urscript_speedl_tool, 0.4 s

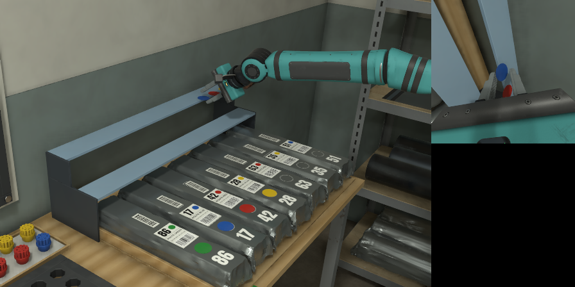R 5 579 1573, -65 62 45, -51 -79 36, 29. Camera 782, 2 43 90, 100 -5 0

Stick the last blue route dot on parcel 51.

speedl(in_tool([-0.001, 0.010, -0.008, 0.01, 0.00, 0.00]), a=5)
rq_move(255)
